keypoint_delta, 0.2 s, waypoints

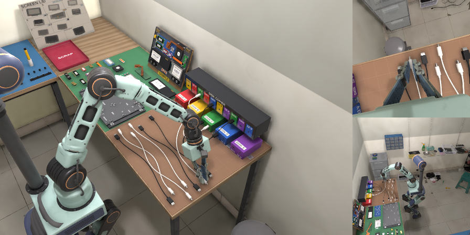R 100 1055 743, 21 94 -27, -80 0 -61, 11. Base. Camera 1082, -1 69 72, 100 1 0

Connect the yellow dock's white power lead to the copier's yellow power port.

R499476506496500500515500510
